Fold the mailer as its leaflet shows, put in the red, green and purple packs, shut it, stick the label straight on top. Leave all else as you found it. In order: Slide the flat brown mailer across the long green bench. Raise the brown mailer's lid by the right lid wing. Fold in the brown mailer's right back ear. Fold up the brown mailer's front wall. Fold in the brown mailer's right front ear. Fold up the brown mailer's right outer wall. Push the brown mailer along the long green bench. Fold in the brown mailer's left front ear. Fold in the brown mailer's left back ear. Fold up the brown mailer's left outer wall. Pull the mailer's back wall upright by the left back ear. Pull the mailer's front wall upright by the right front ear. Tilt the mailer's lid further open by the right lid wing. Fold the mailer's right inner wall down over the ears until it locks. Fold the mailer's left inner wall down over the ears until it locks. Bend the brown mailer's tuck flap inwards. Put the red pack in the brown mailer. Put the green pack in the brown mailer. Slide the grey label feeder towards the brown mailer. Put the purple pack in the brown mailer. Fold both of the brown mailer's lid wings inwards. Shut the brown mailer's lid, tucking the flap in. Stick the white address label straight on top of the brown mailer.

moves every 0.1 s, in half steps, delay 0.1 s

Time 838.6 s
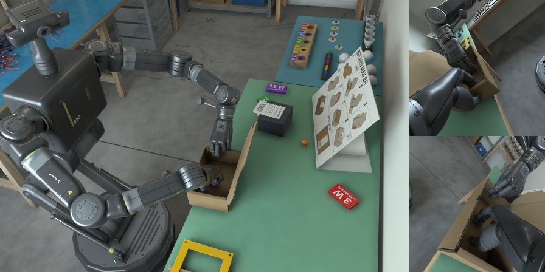C545 R485755431513599496530500595031t515525624i525571626m506569626r490540566l479540559e402709384 L494748467497599490530510595004t514462623i523443626m506443625r490457556l478458551e460702556

R532504488i501508501 L535500486t502484494
R542504485i500505501 L544502481m500507496
R548504480i499502501 L547502478t503484494i499508497
R550504479i498499500 L550502479m499508496
R547506478i498497500 L546502480
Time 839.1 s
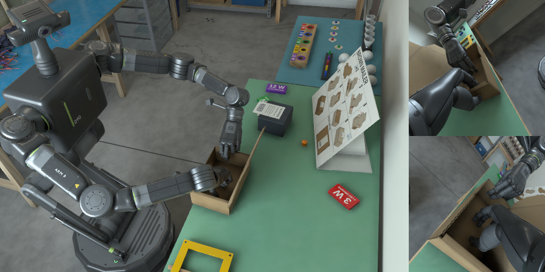C545 R494754428512599496530500595034t515524624i526578627m506569626r490540566l479540559e408706390 L503748464497600491530510595005t513463624i523444625m507442625r490457556l478458551e463700547

R544506481i498496499 L543502482
R535508483i498495499 L535502486
R524512488i499494499 L525502489
R511516491i499494499 L512502495
R504520492i499495500 L506502498t506484495i499505498
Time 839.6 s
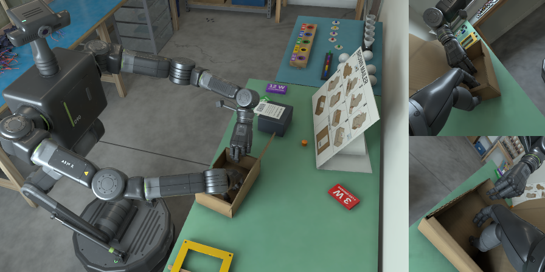C545 R502755425513599496530500595032t515524624i524573626m506569626r490540566l479540559e416701400 L512748461497600491531510595004t512463624i524446625m506442625r490457556l478458551e464698534

Ri499495500
R499520490
Ri499495500
hold
Ri498495500
L502500499500500500500
hold
Ri499495499
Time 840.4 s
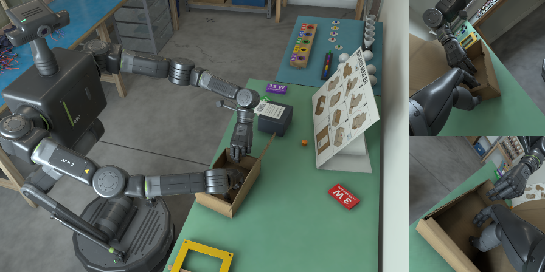C545 R502755426513599497529499596030t515524624i524570626m506569626r490540566l479540559e417700402 L512748461497600491531510595005t512463624i524445625m506441625r490457556l478458551e464697533

Lt507484494m500510495
L500500497500500500500
Ri499495500
hold
hold
Ri499496500 L500500497500500500500
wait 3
Lt506487495i499504498m498509496
Lt502495499i500502500m499503499
Lt500501500i500499500m500499500
Lt500501500i500499500m501499500
Ri499496499 Lt500501500i500498500m501498500
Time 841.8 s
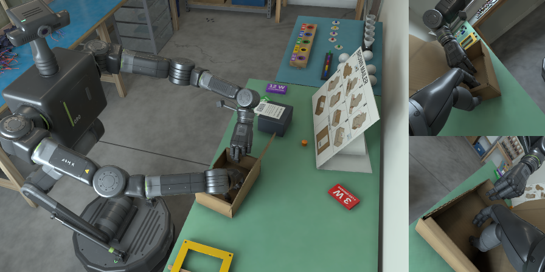C545 R503755426513599497529499596030t515525624i524569626m506569626r490540566l479540559e417700402 L512748460497600490532510594006t512464624i524445626m507441626r490457556l478458551e464697533

Lt501502500i500497500m500498500
Lt501505500i500494500m500495500r500501501l500500501
Ri499496500 Lt502512500i500488500m499490500r500502504l500501504
Lt502512500i500487500m499490500r500504506l500501503
Lr500502506l501502505
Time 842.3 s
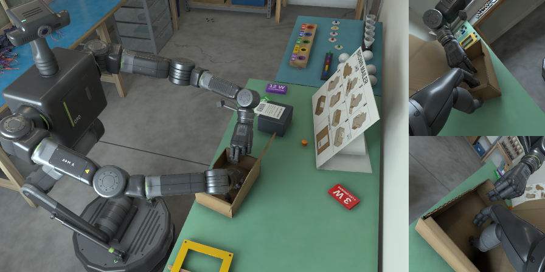C545 R503755426513599497529499596030t515525624i524569625m506569626r490540566l479540559e417700402 L512748460497600490531510594024t514472624i524435625m507432626r490458559l478459553e464697533

L499498498r500500504l500500503
Lr500499505l500500503
Lr500500504l500500502
hold
L502496499501498502500l501501502
L502480499
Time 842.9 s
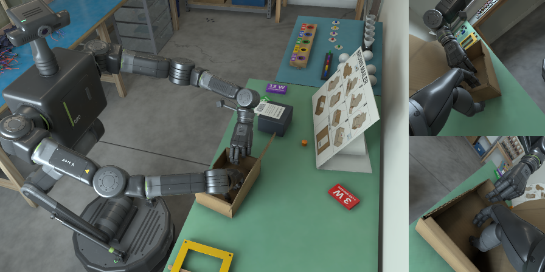C545 R503755426513599497529499596030t515525624i524569625m506569626r490540566l479540559e417700402 L512748460497599490531510594036t515479624i524428625m506428626r490460566l478460558e464697533

L502456499
L503428497500496500500r500500499
L505410496499492498500
L512408492499484498500
L518420490499476498500
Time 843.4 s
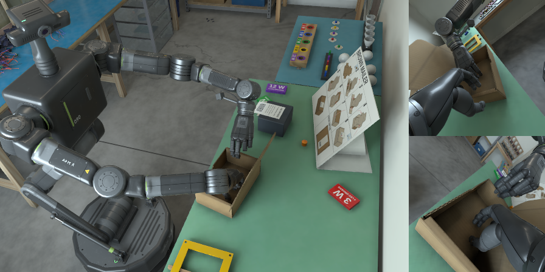C545 R503755426513599497529499596030t515525624i524569625m506569626r490540566l479540559e417700402 L512739461497600491529510595036t515479624i524428625m506428626r490460567l479461559e465693535

L525434489497466500500
L529442488496462498500e504472523
L531446487496460498500
L534446487495458497500
Ri499496500 L531448484495458497500
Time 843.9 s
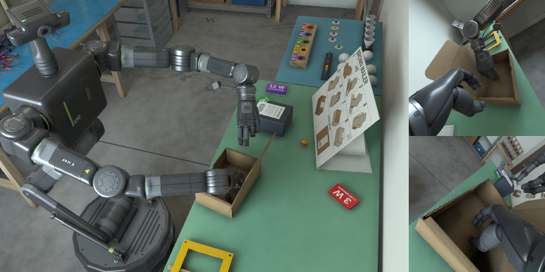C545 R503755426513599497529499596030t515525624i524569625m506569626r490540566l479540559e417700402 L519721458501599488503512599036t515479624i524428625m506428626r490460566l479461559e466686539

L532448486496458495500
L532448486497460497500
L532446486496460498500
L531448484496458498500
L529448481496458498500
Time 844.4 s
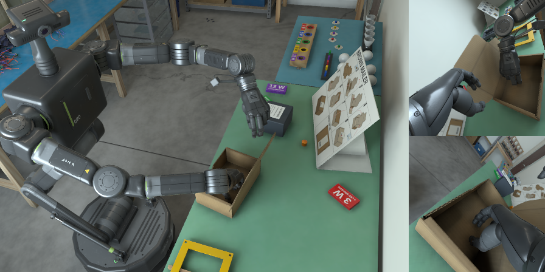C545 R503755426513599497529499596030t515525624i524569625m506569626r490540566l479540559e417700402 L527708455508599486470516594036t515479624i524428625m506428626r490460566l479461559e467680541

L523446475496458495500
Ri499497500 L517448470497458497500e499456483
L511448464497460497500
L509450461496460498500
L506452458496458498500
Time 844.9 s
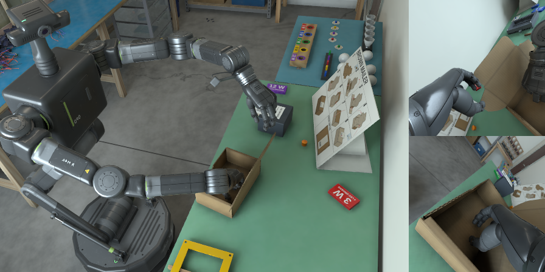C545 R503755426513599497529499596030t515525624i524569625m506569626r490540566l479540559e417700402 L532696450514598487441519579036t515479624i524428625m506428626r490460566l479461559e467671537

L506452458496458498500
L512458458497458497500
L520468459497458497500
L530484459496458498500
L539494459495460497500
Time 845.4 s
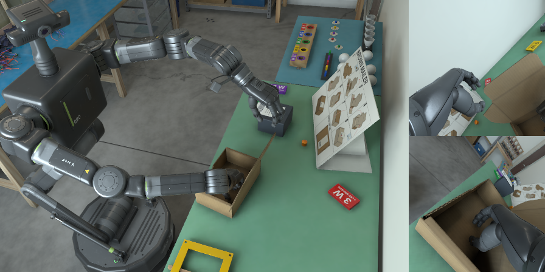C545 R503755426513599497529499596030t515525624i524569625m506569626r490540566l479540559e417700402 L535686441520597490419522554036t515479624i524428625m506428626r490460566l479461559e465662524

L538502465497464497500
L534504472497470497500
L521502482499482498500
hold
hold
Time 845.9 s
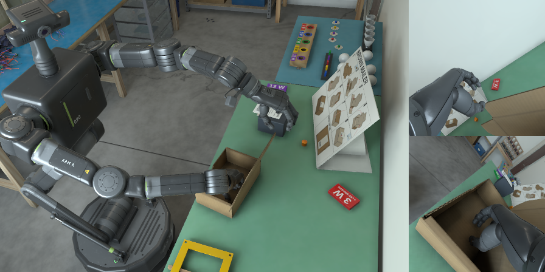C545 R503755426513599497529499596030t515525624i524570625m506569626r490540566l479540559e417700402 L543686434524597493408525530036t515479624i524428625m506428626r490460566l479461559e459660503

hold
Ri499496500 L500500500
L495504497500504500500
Ri499496500 L484508490500512500500
L471514485499522498500
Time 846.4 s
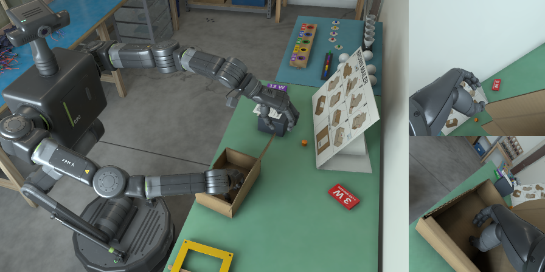C545 R503755426513599497529499596030t515525624i524570626m506569626r490540566l479540559e417700402 L543686433524597493408525530036t515479624i524428625m506428626r490460566l479461559e458661503

L459520480499530498500
Ri499495500 L459526480499530498500e522516547
L465532483500526500500
L478536490498516501500
L489536493
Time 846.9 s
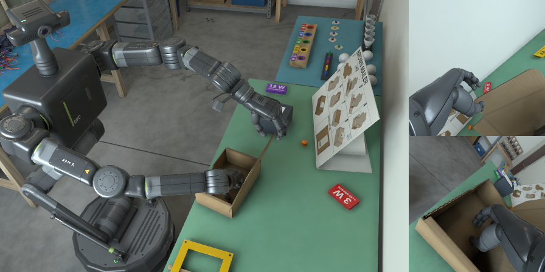C545 R503755426513599497529499596030t515525624i524569626m506569626r490540566l479540559e417700402 L536691429524596487416527548036t515479624i524428625m506428626r490460566l479461559e463664513

Ri499496499 L497524497500504500500
L500514497
hold
L499500498
hold
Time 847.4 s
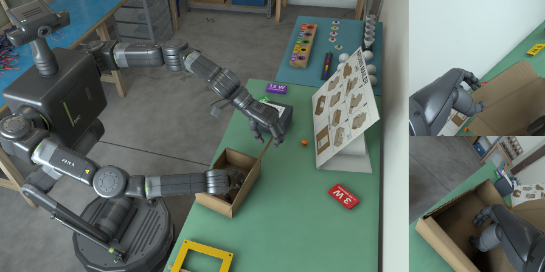C545 R503755426513599497529499596030t515525624i524569625m506569626r490540566l479540559e417700402 L534696428523596486418526551036t515479624i524428625m506428626r490460566l479461559e464667515

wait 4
L500496497
hold
Ri498495500
hold
L499500498
Lt500499501i500502500m500503500
